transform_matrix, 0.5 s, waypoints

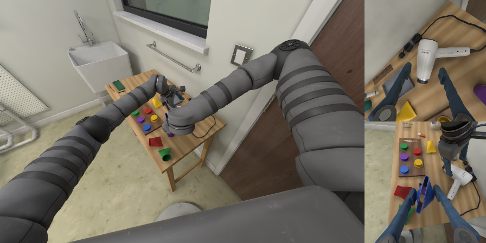R 502 -25 163, 63 14 -77, 47 -85 23, 47. L 694 -116 105, 24 -49 -84, -86 30 -42, 79. Camera 96 -14 643, 64 -12 -76, -18 -98 0
right matrix: 0.620 0.468 0.630 0.502 0.505 -0.852 0.136 -0.025 0.600 0.234 -0.765 0.163; gripper: 0.047
left matrix: -0.454 -0.859 0.238 0.694 -0.819 0.296 -0.492 -0.116 0.352 -0.418 -0.837 0.105; gripper: 0.079

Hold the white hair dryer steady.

right matrix: 0.620 0.468 0.629 0.503 0.505 -0.852 0.136 -0.026 0.600 0.234 -0.765 0.164; gripper: 0.038
left matrix: -0.455 -0.858 0.239 0.713 -0.819 0.297 -0.492 -0.157 0.351 -0.419 -0.837 0.035
